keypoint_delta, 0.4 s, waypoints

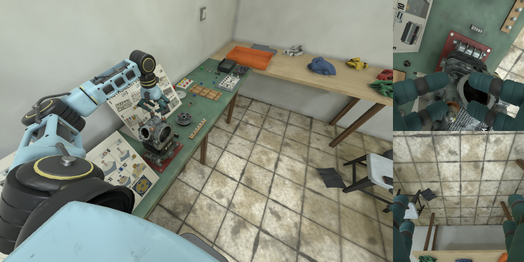R 482 328 57, 18 94 29, -85 0 52, 112, tips 19 -66 131, 19 66 131, -19 66 131, -19 -66 131. L -186 444 512, 1 100 0, 99 -1 -14, 18, tips 19 17 109, 19 -17 109, -19 -20 110, -19 17 109. Base. Head 31 49. Camera 1466, 0 75 66, 100 0 0

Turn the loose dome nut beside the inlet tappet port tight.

R501500499t500500500i500500500m500500500r500500500 L493500503494500502503499501t500500500i500500500m500503499r500500500 B500500500
